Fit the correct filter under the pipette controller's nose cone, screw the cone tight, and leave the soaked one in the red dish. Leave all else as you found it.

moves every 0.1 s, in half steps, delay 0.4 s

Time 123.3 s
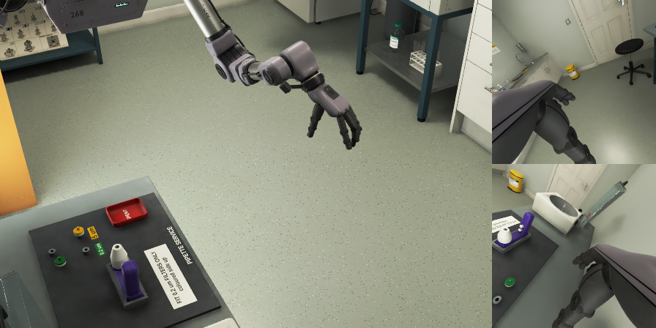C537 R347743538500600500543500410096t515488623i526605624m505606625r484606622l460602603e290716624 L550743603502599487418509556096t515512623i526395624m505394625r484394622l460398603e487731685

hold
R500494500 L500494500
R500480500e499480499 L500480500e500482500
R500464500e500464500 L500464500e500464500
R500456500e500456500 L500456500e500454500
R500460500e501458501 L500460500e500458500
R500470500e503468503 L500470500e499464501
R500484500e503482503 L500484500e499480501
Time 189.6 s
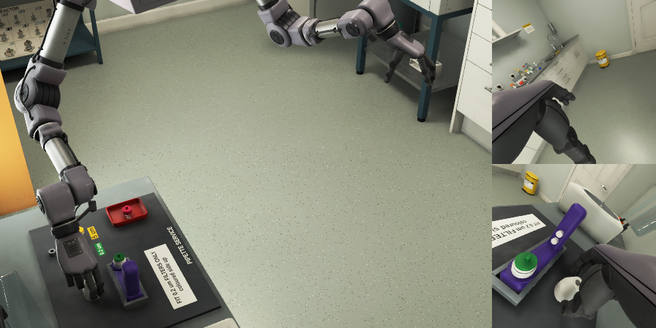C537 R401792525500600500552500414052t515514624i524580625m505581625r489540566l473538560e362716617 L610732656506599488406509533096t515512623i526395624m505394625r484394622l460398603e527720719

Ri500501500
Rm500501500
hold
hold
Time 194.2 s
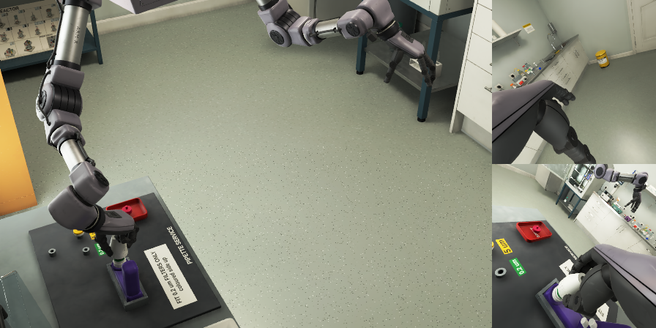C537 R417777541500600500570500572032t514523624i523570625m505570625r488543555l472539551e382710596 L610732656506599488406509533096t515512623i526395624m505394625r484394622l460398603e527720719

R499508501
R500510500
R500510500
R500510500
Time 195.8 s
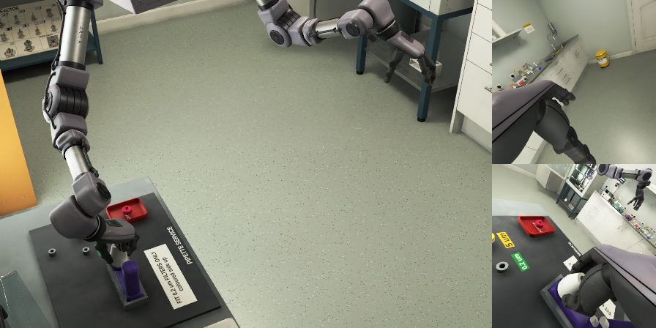C537 R416783541500600500570500572032t516523624i523570625m505569625r488543555l472540551e386710595 L610732656506599488406509533096t515512623i526395624m505394625r484394622l460398603e527720719

hold
Rt504543482
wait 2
R500502500500518500500
R500502500500540500500
R497502500500566500500
R497502500500588500500
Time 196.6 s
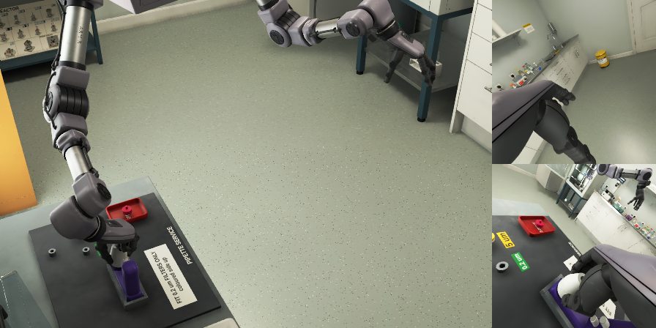C537 R416783541500600500570500572032t516523624i523570625m505569625r488543555l472540551e386710595 L610732656506599488406509533096t515512623i526395624m505394625r484394622l460398603e527720719

R497502500499598499500
R497502500499600499500
R499502501499602499500
R499504501500600500500
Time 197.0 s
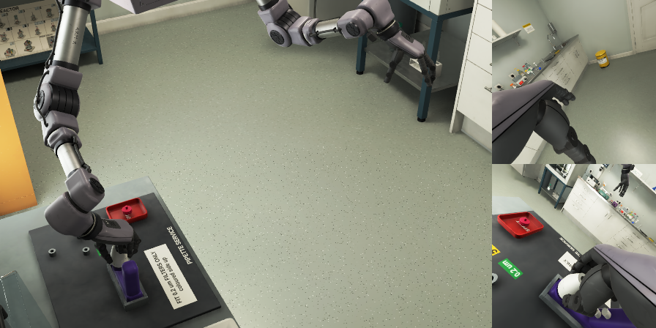C537 R416783541500600500587500549032t515523624i523570625m505569625r488543555l472540551e377711600 L610732656506599488406509533096t515512623i526395624m505394625r484394622l460398603e527720719

R499504501499602499500
R499502501499600499500
R499502501499602499500
R499504501499600501500
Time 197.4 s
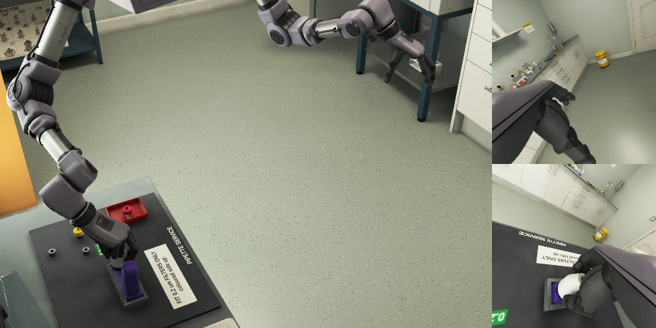C537 R416783541499600500598501479032t514523624i523570625m505569625r488543555l472540551e358712613 L610732656505599488406509533096t515512623i526395624m505394625r484394622l460398603e527720719

R499506501499602501500
R499506501499602501500
R499504501499602501500
R499504501501602501500
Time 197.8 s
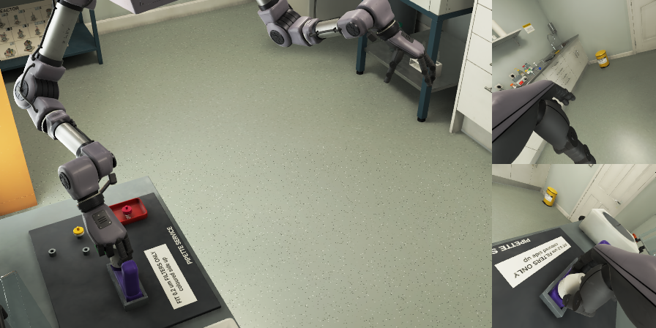C537 R416783541501600501557500418032t514523624i523570625m505570625r488543555l472540551e360719628 L610732656506599488406509533096t515512623i526395624m505394625r484394622l460398603e527720719

R499506501501602501500
R500506503501602501500
R500504503501602501500
R500504503501602501500
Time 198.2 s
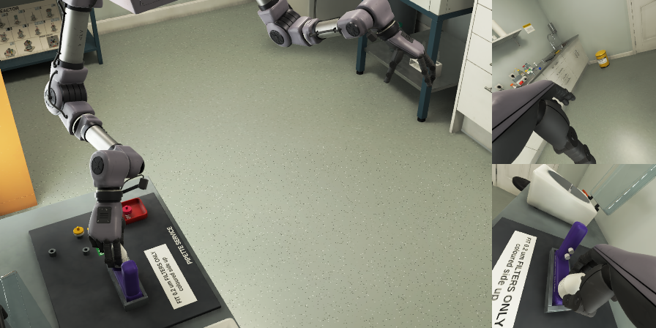C537 R416784541501600499487500401032t514523624i523570625m505570625r488543555l472540551e377728636 L610732656506599488406509533096t515512623i526395624m505394625r484394622l460398603e527720719

R500504503501600501500
R500502503501600501500
R501502504503602500500
R501502504503604500500
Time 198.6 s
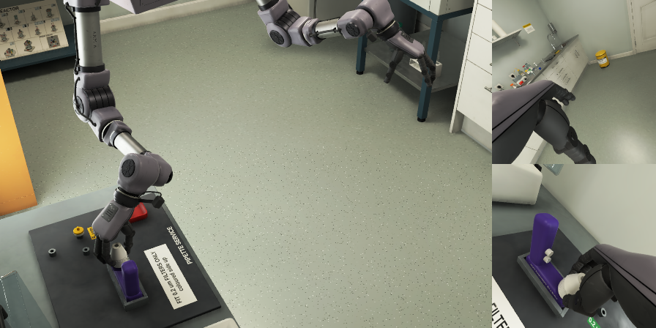C537 R416784541501600499422501437032t514523624i523570625m505570625r488543555l472540551e396729629 L610732656506599488406509533096t515512623i526395624m505394625r484394622l460398603e527720719

R501502504503602500500
R501502504503586500500
R500502503501564499500t507543481i498478493m500479491
R500502503500540500500
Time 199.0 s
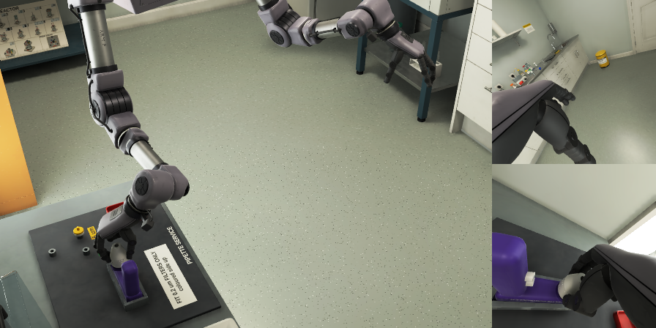C537 R416784541501600498400501506032t514523624i523570625m505570625r488543555l472540551e410723614 L610732656506599488406509533096t515512623i526395624m505394625r484394622l460398603e527720719

R500502503500516500500
hold
hold
hold
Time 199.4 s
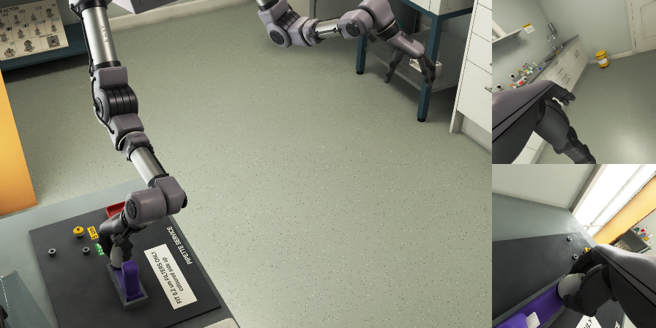C537 R416784541500600499423501564032t515523624i523570625m505569625r488543555l472540551e415713600 L610732656506599488406509533096t515512623i526395624m505394625r484394622l460398603e527720719

Rt503530490i499485496m500486495
Rt501507499i500496499m500497499
Rt500499500i500501500m500501500
R501502501500498500500
R501502501500484500500i500501500m500501500
R500502500501466499500t500500499i500501500m500501500
R500502500500434500500t500497500i500503500m500504500
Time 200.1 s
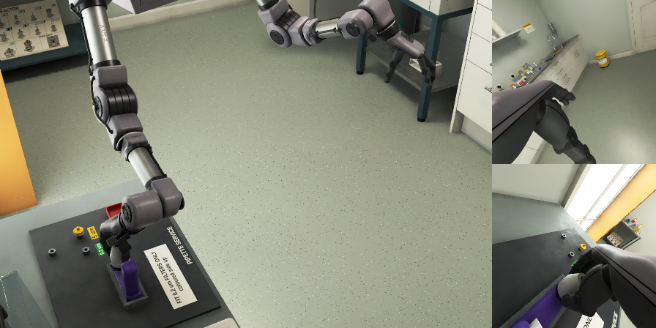C537 R416784541500600499428500570033t516522624i523570625m505569625r488543555l472540551e416712599 L610732656506599488406509533096t515512623i526395624m505394625r484394622l460398603e527720719

R500500500500406500500t499493500i501508500m500508500r500498504l500499503
R501500501499392499500t499495500i501508500m500507500r500499505l500499504
R500500500499390499500t499498500i500504500m500503500r500500506l500499504
R499500499497392500500t500501500i500499500r500499506l500499504
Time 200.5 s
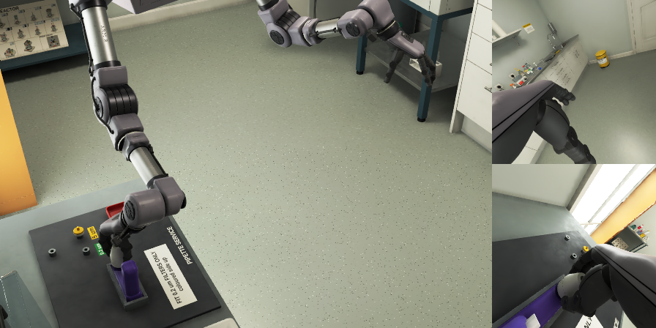C537 R416784541500600500420500560037t516520624i523572625m505571625r488543555l472540551e415714601 L610732656506599488406509533096t515512623i526395624m505394625r484394622l460398603e527720719

R499500499497392500500i500497500r500499505l500499504
R500500500497390500500t500501500m500499500r500498504l500499504
R499500499499390499500l500499502
R499498499499388499500
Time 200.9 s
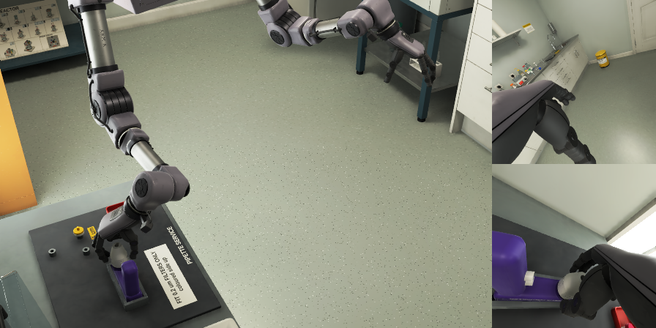C537 R416784541501600501401501489050t515514624i523580625m505579625r488542560l473539555e407725618 L610732656506599488406509533096t515512623i526395624m505394625r484394622l460398603e527720719

R499498499499390499500
R500498500497392497500
R501498499497390497500
R500498497500392497500
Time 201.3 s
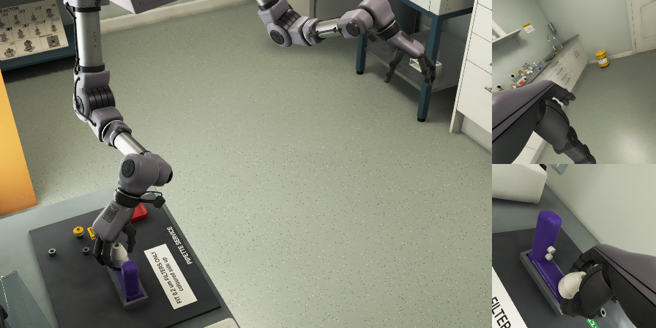C537 R416784541501600501439502421047t515516624i523577625m505578625r489540566l473538559e391730632 L610732656506599488406509533096t515512623i526395624m505394625r484394622l460398603e527720719

R500498497500394497500
R500496497500396497500
R500498497500398497500
R500496497500400497500
